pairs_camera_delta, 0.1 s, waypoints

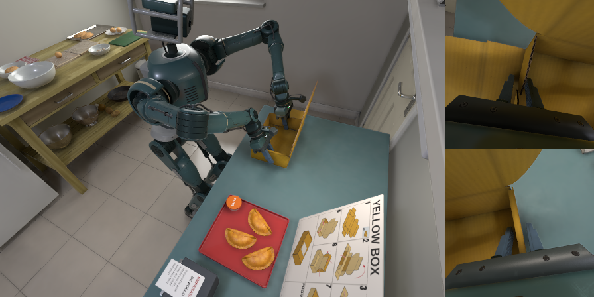R 207 39 931, 53 76 37, -46 63 -63, 28. L 316 -114 1082, 33 73 60, -47 67 -57, 24. Base. Camera 755, -7 -68 -73

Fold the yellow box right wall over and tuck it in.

R: position x=-1 y=-5 z=-6 rotation rx=+1.6 ry=+2.6 rz=-2.4 grip=-28 | L: position x=-1 y=-14 z=-15 rotation rx=-0.5 ry=-0.3 rz=+0.5 | base forward=+0 left=+0 turn_left=+0.0
